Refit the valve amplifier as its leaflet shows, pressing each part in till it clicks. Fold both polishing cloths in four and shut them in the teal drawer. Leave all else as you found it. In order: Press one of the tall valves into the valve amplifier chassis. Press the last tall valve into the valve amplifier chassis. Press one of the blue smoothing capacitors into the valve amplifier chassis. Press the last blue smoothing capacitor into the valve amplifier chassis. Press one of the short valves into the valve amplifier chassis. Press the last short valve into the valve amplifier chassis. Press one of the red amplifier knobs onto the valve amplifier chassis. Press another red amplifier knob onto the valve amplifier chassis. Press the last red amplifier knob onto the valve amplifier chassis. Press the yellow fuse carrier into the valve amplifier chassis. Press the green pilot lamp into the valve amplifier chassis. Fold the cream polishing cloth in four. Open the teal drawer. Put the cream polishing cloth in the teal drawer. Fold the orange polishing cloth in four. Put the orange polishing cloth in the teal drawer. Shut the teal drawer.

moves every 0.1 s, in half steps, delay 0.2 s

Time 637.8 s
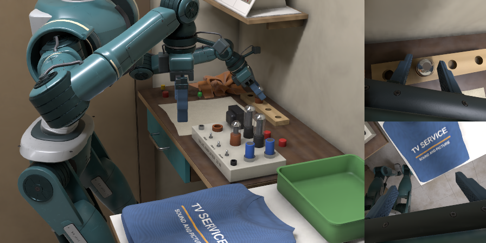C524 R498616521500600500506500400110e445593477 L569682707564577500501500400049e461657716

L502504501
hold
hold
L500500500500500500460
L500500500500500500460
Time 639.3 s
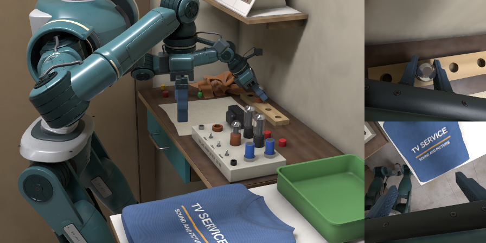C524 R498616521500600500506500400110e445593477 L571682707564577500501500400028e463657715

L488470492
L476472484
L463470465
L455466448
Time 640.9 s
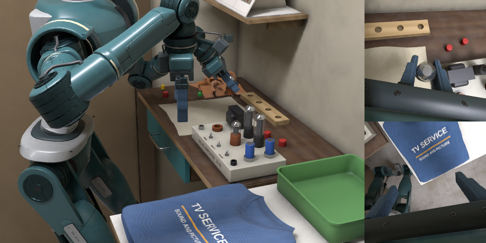C524 R498616521500600500506500400110e445593477 L541660666564576501501500400028e462662708

L463500422
L468508421
L474518421
L483530428
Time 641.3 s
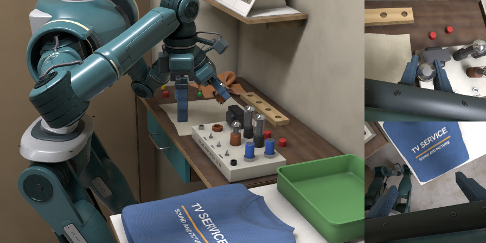C524 R498616521500600500506500400110e445593477 L533660649564577501501500400028e466667698

L490534451
L495532475
L499520491
hold
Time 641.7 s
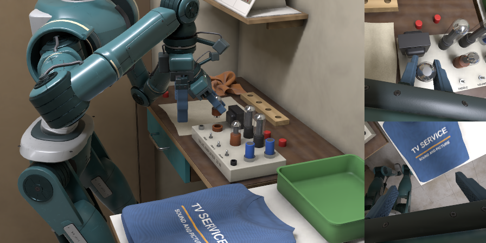C524 R498616521500600500506500400110e445593477 L529666637564577501501500400028e467670688

hold
hold
L501504503500494500500
L501508504501488498500
L501512504500482500500
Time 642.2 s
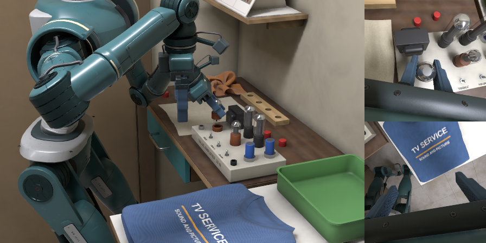C524 R498616521500600500506500400110e445593477 L529667636564577500501500400028e466671689

L503514505500478500500
L503512505500480500500
L501510503500484500500
L499506502
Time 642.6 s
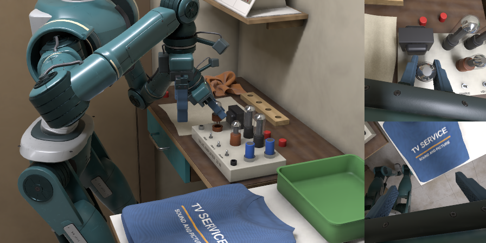C524 R498616521500600500506500400110e445593477 L530670637564577508513500401028e465672686

hold
hold
hold
L500502500
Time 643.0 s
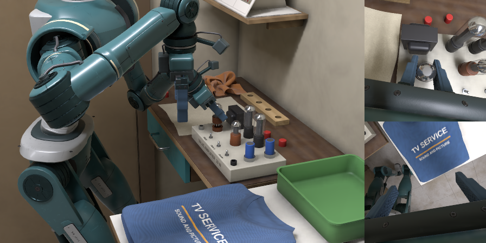C524 R498616521500600500506500400110e445593477 L530671637563577512520499402028e464672684

L500504500
L500508500
L500510500
L500510500
L498510499
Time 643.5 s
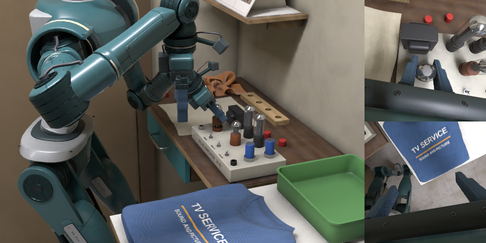C524 R498616521500600500506500400110e445593477 L530672637563577512520499402028e464672684

hold
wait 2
L498508499
L498510499
L498514499
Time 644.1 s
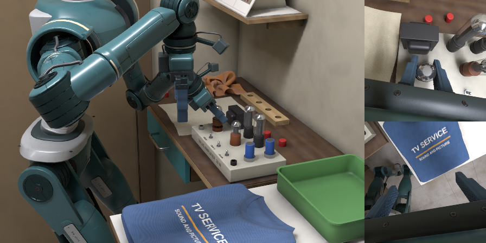C524 R498616521500600500506500400110e445593477 L530673637564576512520499402028e463672685

L498514499
L498518499501500503500
L498520499
L498522499
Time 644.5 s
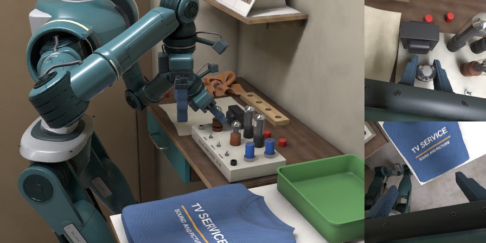C524 R498616521500600500506500400110e445593477 L530674637564576512520499402028e462673685

L498524499
hold
hold
L498512499
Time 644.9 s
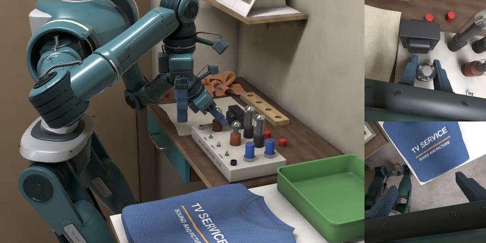C524 R498616521500600500506500400110e445593477 L530675637564576513520500402028e462673685

L498506499
L498502499
L498496499
hold
hold
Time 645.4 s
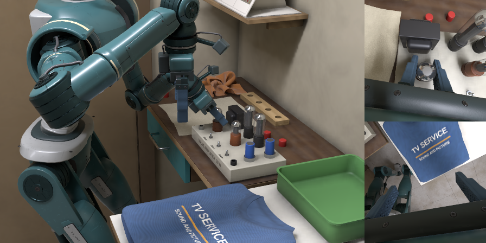C524 R498616521500600500506500400110e445593477 L530675637563576513520500402028e462673685

hold
L498498499500500500514
hold
L498500499
hold
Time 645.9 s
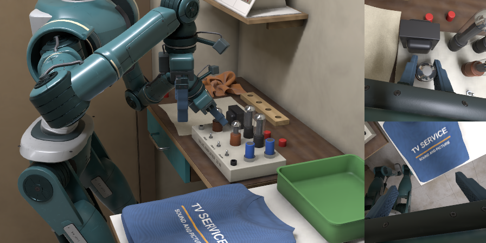C524 R498616521500600500506500400110e445593477 L530675637563576513520500402034e462673685

hold
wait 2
L488484498
L478466495
L471450493
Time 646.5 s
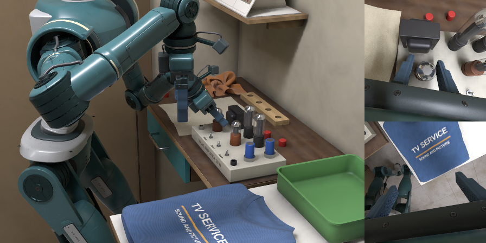C524 R498616521500600500506500400110e445593477 L530675637563576513520500402042e462673685

L468444488e477518426
L477444493500506500500e451524401
L497452501501516498500e473512439
L520460510501526496500
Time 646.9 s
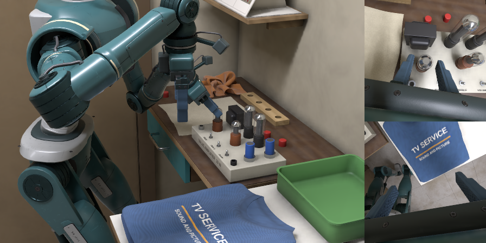C524 R498616521500600500506500400110e445593477 L525667636563576513520500402042e462674677

L534466513501532496500
L545474512499534496500
L557486511499536496500
L569498515501536498500
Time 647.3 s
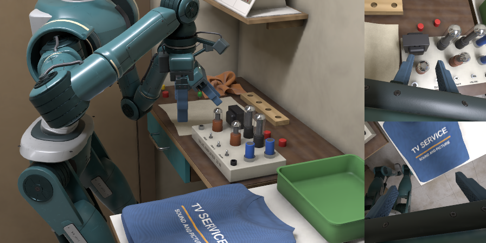C524 R498616521500600500506500400110e445593477 L527657637566575502503500400042e461675671

L575506515501536498500
L577510513499534497500
L576512513499534497500
L571516507498534499503
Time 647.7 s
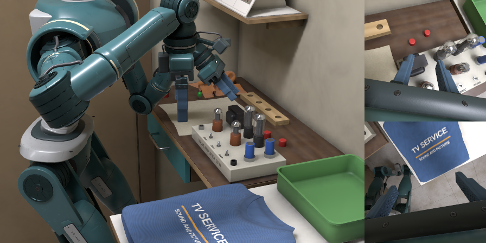C524 R498616521500600500506500400110e445593477 L540655640566574485477500403042e467672678

L562524496498536499500
L553532485499536497500
L550534482499534497500
L548536479498534499503
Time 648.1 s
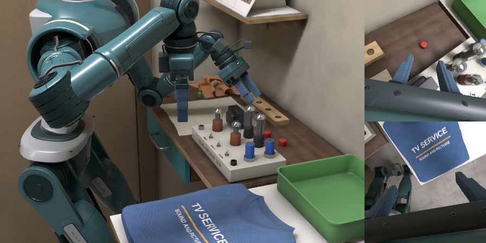C524 R498616521500600500506500400110e445593477 L554658641561573470456500410045e473669684

L546536479500534500500
L539534481501534498500
L528528484502534501500
L517522484504536501500
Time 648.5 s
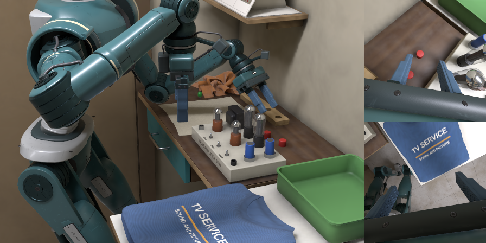C524 R498616521500600500506500400110e445593477 L566666637551572453432499426048e479666686

L512520487504536501500
L512520489504534501500
L512520489503534503500
L512520487503534503500
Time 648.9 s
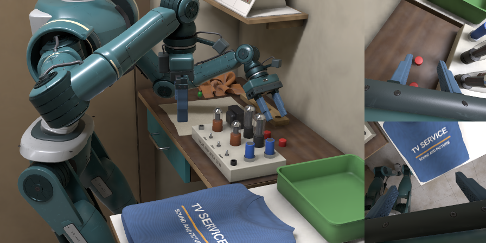C524 R498616521500600500506500400110e445593477 L570671633537573443416501446048e485662687

L512520487504536501500
L511518491504532501500
L509514492504524501500
L506508495502514501500
